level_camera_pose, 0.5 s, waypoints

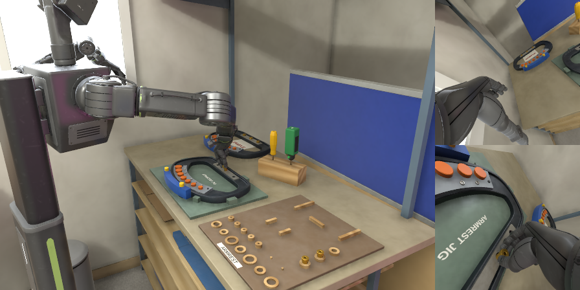R 14 548 1306, 24 97 -6, -42 16 89, 11, tips 13 26 104, 20 48 106, 5 51 105, -9 36 47, -18 35 43. L -477 242 1553, 1 100 0, -75 0 -66, 81, tips 13 10 103, 18 -89 104, 3 -90 105, -11 -90 102, -24 -88 86. Base. Camera 609, -1 33 94, 100 2 0
R504637576524597494458516589011t500500500i500500500m500500500r500500500l500500500 L381560638501600500425500434081t500500500i500500500m500500500r500500500l500500500 B500500500

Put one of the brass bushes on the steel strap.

R503637577525597494458516589000t501512496i499494498m500493497l501499501 L381560638500600500425500434081
